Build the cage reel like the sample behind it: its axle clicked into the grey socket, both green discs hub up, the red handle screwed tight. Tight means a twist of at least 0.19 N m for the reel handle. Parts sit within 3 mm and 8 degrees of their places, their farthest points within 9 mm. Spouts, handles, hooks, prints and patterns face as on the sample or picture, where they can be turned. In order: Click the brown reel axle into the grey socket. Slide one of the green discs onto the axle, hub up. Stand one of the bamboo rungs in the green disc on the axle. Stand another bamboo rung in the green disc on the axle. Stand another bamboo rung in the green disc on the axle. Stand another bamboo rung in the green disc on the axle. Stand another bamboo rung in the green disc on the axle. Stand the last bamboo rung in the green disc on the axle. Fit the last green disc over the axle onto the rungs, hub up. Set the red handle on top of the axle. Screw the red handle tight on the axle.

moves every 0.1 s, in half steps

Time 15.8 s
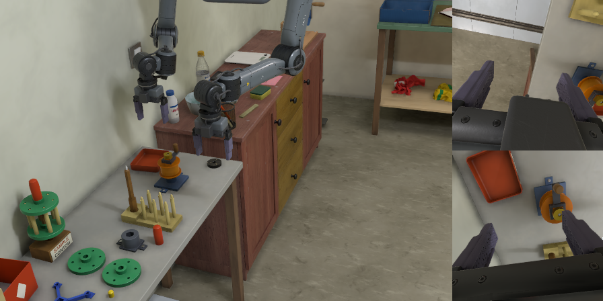C529 R416718692500600500592500461094e425664772 L473720624500600500408500539094e539665686

hold
B500500503
B500500509
B500501518
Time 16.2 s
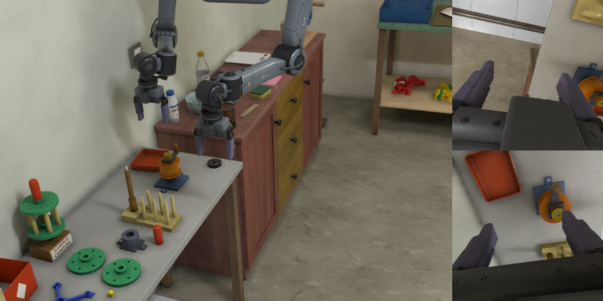C529 R417718690500600500593500463094e425664771 L475720623500600500407500537094e539665687

B500502528
B500502537
B500502544
B500503552
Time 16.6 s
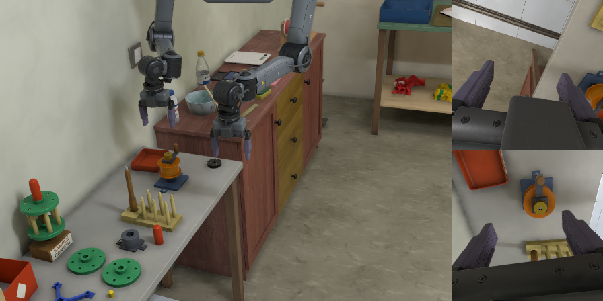C529 R424718679500600500597500475094e422664762 L490720620500600500403500525094e545665691

B500503559
B501503565
B501504569
B501504573
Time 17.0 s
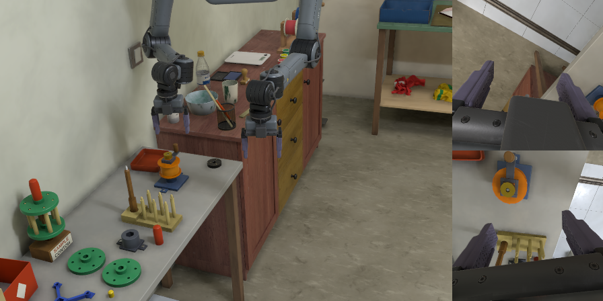C529 R436718665500600500600500492094e420664744 L511720619500600500400500508094e555665699

B501504576
B502504579
B502504579
B502504579
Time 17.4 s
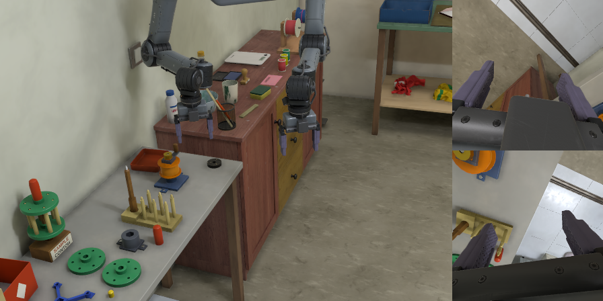C529 R459718648500600500598500519094e422664723 L545720624500600500402500481094e564665711

B502504578
B502504575
B502504572
B501503567
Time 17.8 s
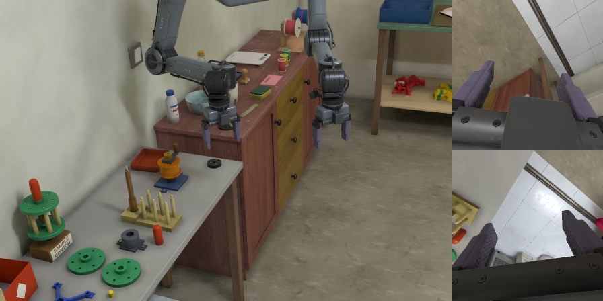C529 R482718639500600500591500541094e429664703 L571720635500600500409500459094e569665724

B501503562
B501503555
B502502548
B501502541
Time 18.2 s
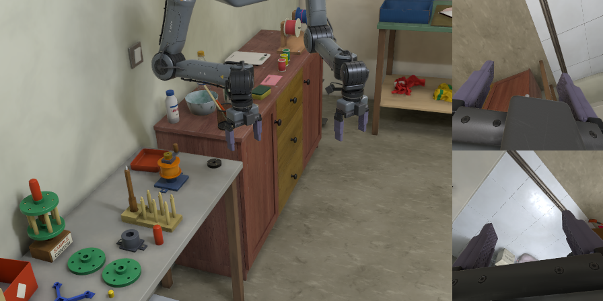C529 R499718636500600500583500556094e437664689 L587720647500600500417500444094e571665735

B501502533
B501501524
B500500514
hold
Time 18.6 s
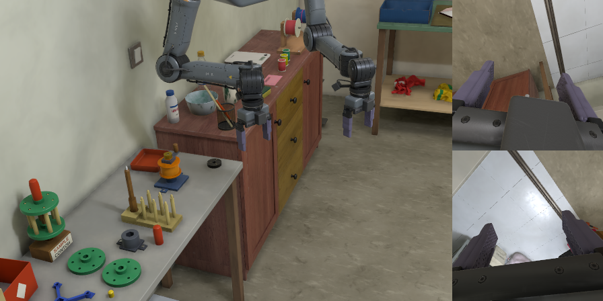C529 R506718635500600500579500561094e441664684 L593720652500600500421500439094e572665740

hold
hold
hold
hold
E498500
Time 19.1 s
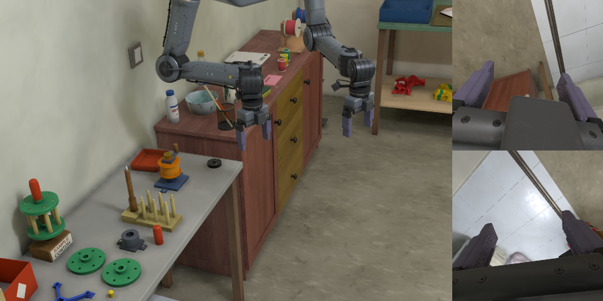C529 R506718636500600500579500561094e441664684 L593720652500600500421500439094e572665740

E485500
E459499
E426499
E395498
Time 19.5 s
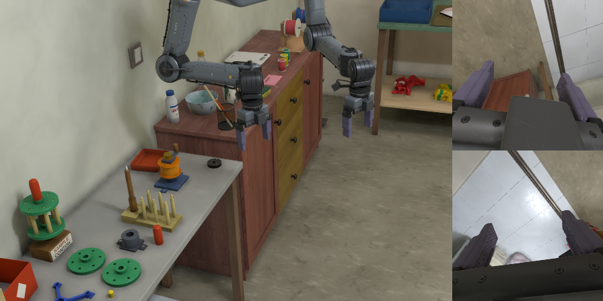C529 R506718636500600500579500561094e441664684 L593720652500600500421500439094e572665740

E372498
E358497
E356497
E365498
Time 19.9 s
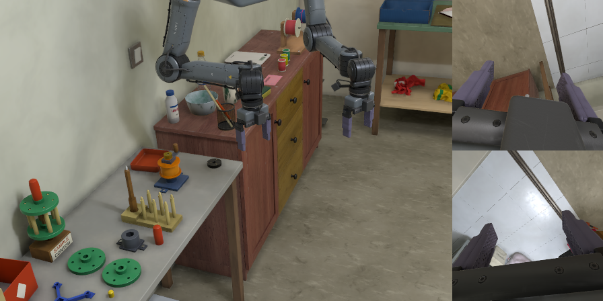C529 R506718636500600500579500561094e441664684 L593720652500600500421500439094e572665740

E385498
E415499
E450499
hold
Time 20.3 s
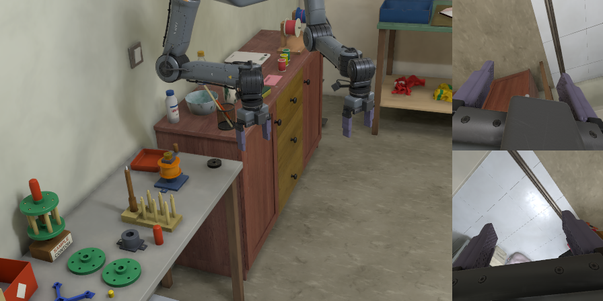C529 R506718636500600500579500561094e441664684 L593720652500600500421500439094e572665740

hold
hold
hold
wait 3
R500508500e500508500 L500508500e500508500
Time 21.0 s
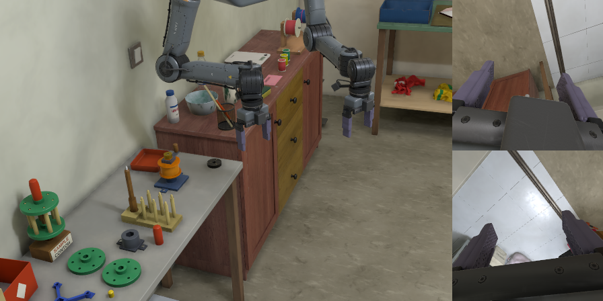C529 R506718636500600500579500561094e441664684 L593720652500600500421500439094e572665740

R500520500e500520500 L500520500e500520500
R500532500e499532499 L500532500e500534500
R500542500e503540503 L500542500e500540500
R500552500e510544512 L500552500e500542500
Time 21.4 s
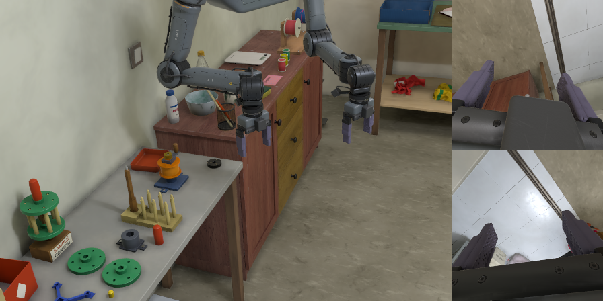C529 R506725636500600500579500561094e442671684 L593727651500600500421500439094e572672740

R500548500e506542508 L500548500e500540500
R500542503e500540500 L500540500e500540500
R499538499e497540497 L500536500e500540500
R500540500e501540501 L500540500e500540500
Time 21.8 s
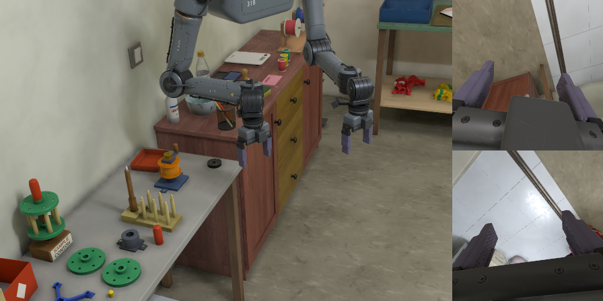C529 R506735636500600500579500561094e442680686 L593737651500600500421500439094e572681740

R501538501e499540499 L500540500e500540500
R500540500e499540499 L500538500e500540500
R499540499e500540500 L500540500e500540500
R500538500e499540499 L500538500e500540500
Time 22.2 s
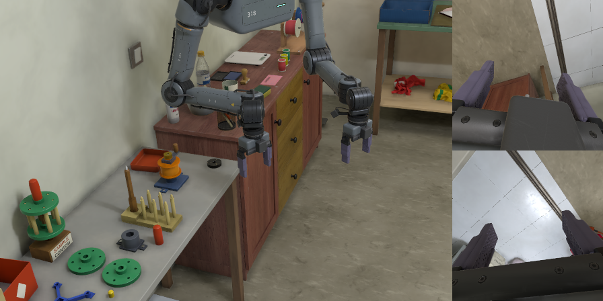C529 R506744636500600500579500561094e443689686 L593746652500600500421500439094e572690740

R500540500e500540500 L500540500e500540500
R500538500e498540496 L500538500e500540500
R500526500e488536486 L500528500e500540500
R500512500e490520488 L500512500e500524500
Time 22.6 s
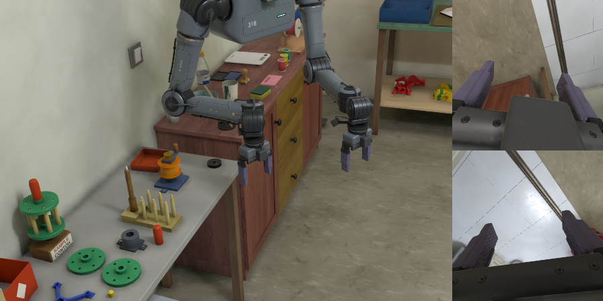C529 R506752636500600500579500561094e441698684 L593754652500600500421500439094e572699740

hold
R501500499
hold
hold
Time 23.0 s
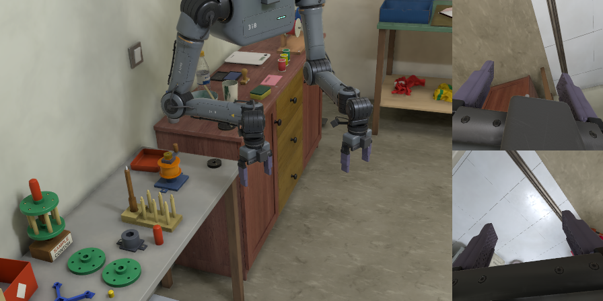C529 R506752636500600500579500561094e441698684 L593754652500600500421500439094e572700740

hold
R500500497
R498496490500496500500
R497490477497492500500e501502501
R495484465494488500500e504502504
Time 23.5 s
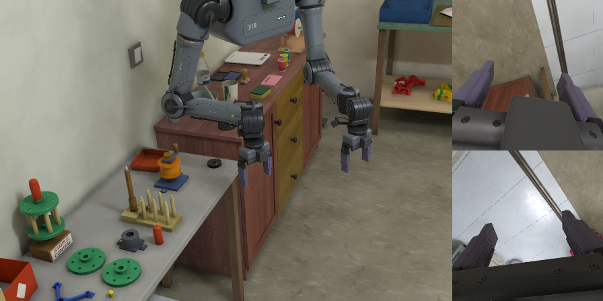C529 R505751634500600500578500562094e441699683 L593754652500600500421500439094e572700740

R489480454494482500500e506502503
R484472441493478502500e508502500
R477466431492474503500e508504500
R467462424490470504500e510504501
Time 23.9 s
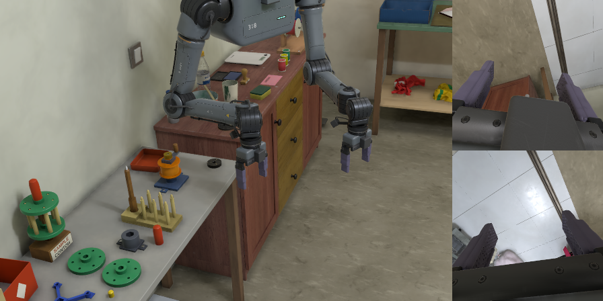C529 R502745620499600494566505575094e443699684 L593754652500600500421500439094e572700740

R456456422487468507500e510502501
R446452421488466510500e509502503
R432450424488464513500e511504503
R419450429489464517500e510504504
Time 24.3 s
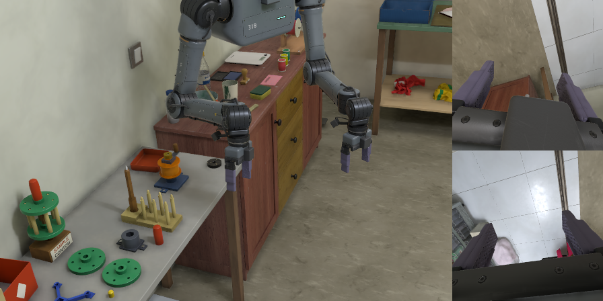C529 R490734603495599485543516589094e446700684 L593754652500600500421500439094e572700740

R405450437492464520500e509502503
R395450448492464523500e507502504
R387452462495464526500e506502506
R382456476498466528500e506502506
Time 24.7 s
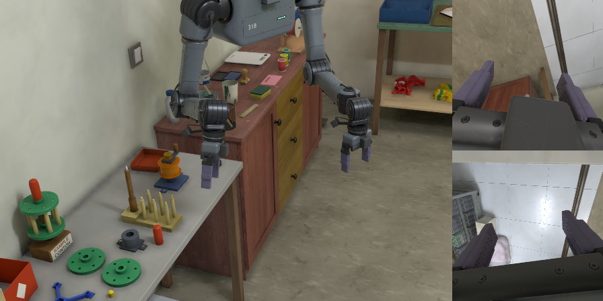C529 R467723591484596477513526596094e448701685 L593754652500600500421500439094e572700740

R382460487502468530500e506500508
R384464500505470530500e504500507
R387470511508472530500e503502508
R393476523511474529500e503502508
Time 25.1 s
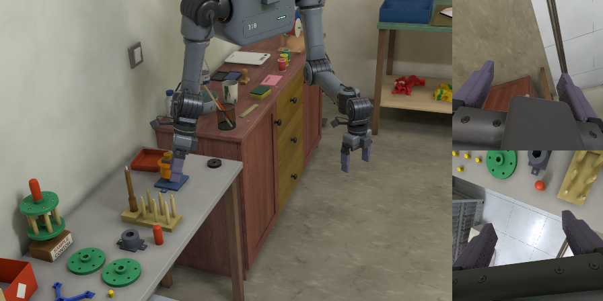C529 R441715591469592474485522596094e450701687 L593754652500600500421500439094e572700740

R402478528512478528500e503500508
R415480532513482524500e503500508
R427486533512486520500e503500508
R440490531512488517500e502500507
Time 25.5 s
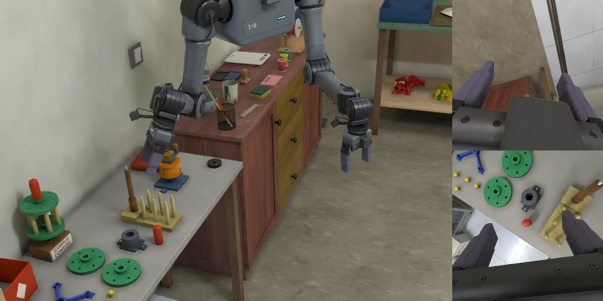C529 R423711597458588477469510595094e452701689 L593754652500600500421500439094e572700740

R454492525510490512500e502500504
R468494519507494510500e500500503
R482496510
R493498504501498501500
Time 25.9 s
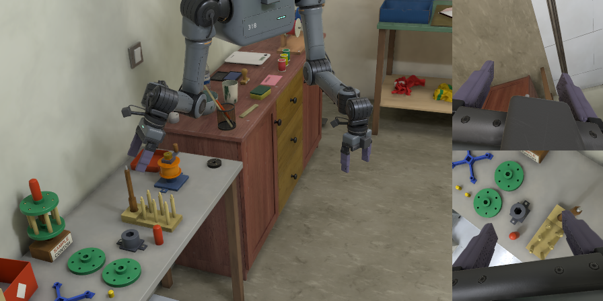C529 R414710602451585480462501593094e452701689 L593754652500600500421500439094e572700740

hold
hold
R492504512501496499500
R479506525504488496500
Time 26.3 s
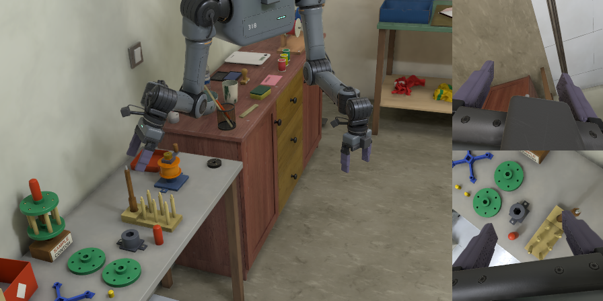C529 R413709603452585479461500592094e453702690 L593754652500600500421500439094e572700740

R467508538506480494500
R459512546505476491500
R453512552505474491500
R456512549504474493500
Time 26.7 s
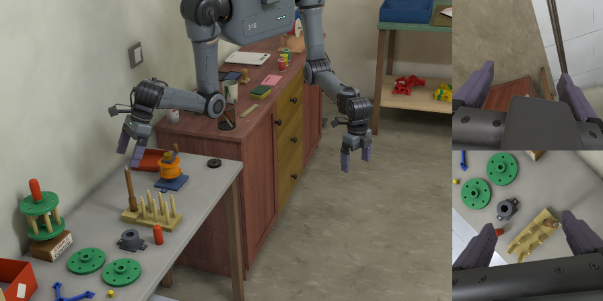C529 R404712613462589475445499583094e471703688 L593754652500600500421500439094e572700740

R466508539503480494500
R477506527503486497500
R488502513
hold
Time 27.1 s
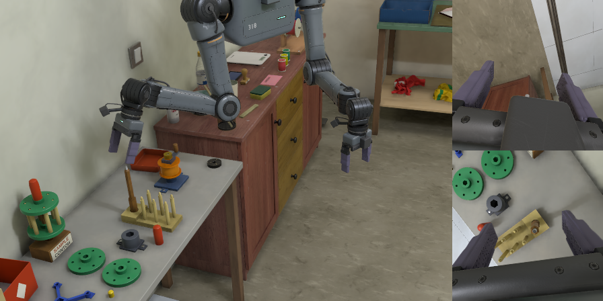C529 R399714619468591472436500577094e482701678 L593754651500600500421500439094e572700740

R499498501
R500498500500500500500
R500500500
hold
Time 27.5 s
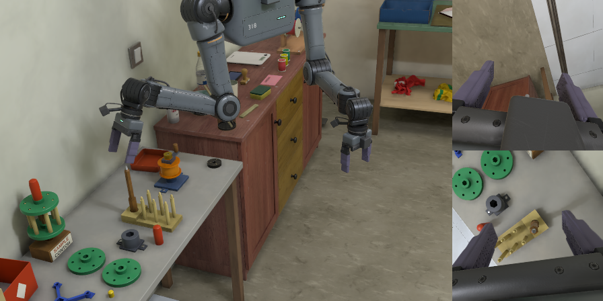C529 R399714620467590473436500577094e481701678 L593754652500600500421500439094e572700740

R500502500500500500460
R501514501500500500460
R502530504500502500460
R502550507500504500500
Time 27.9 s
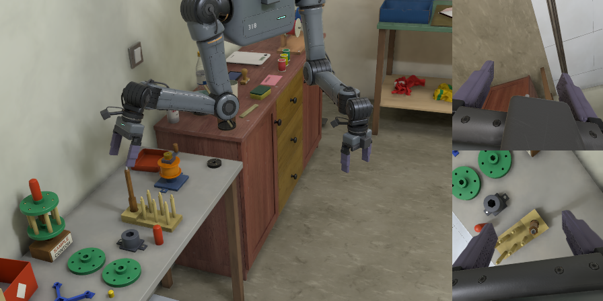C529 R399718620467590473437500577093e480702682 L593754651500600500421500439094e572700740

R500562508500504500500
R500560508500504500460
R502552504499504499463
R501542501
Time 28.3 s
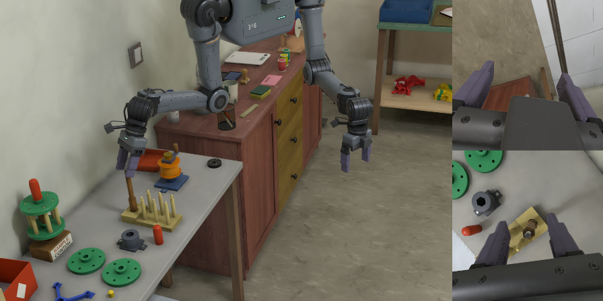C529 R399731622466591474439500579050e471702700 L593754652500600500421500439094e572700740

R501530501
R500514500500502500500
hold
hold
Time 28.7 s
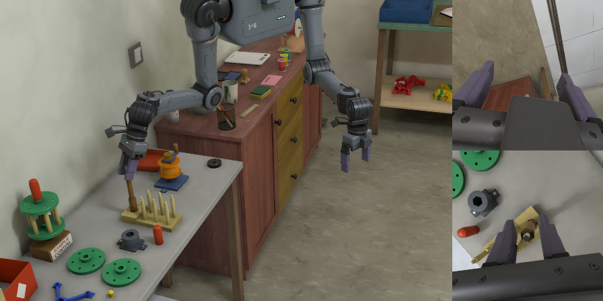C529 R399734622466591475440500580034e466701706 L593754652500600500421500439094e572700740

R501500499500498500466
hold
hold
hold
R500498500
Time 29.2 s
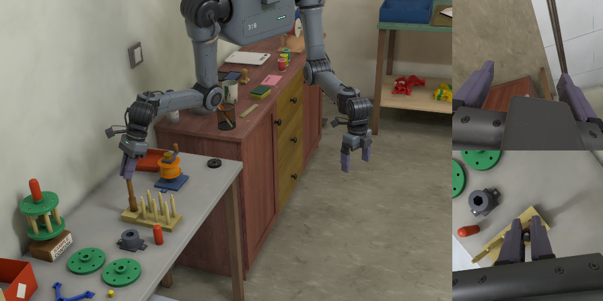C529 R399734622466591474439500579015e466701706 L593754652500600500421500439094e572700740

R500480500
R500460497
R501440487
R501430473
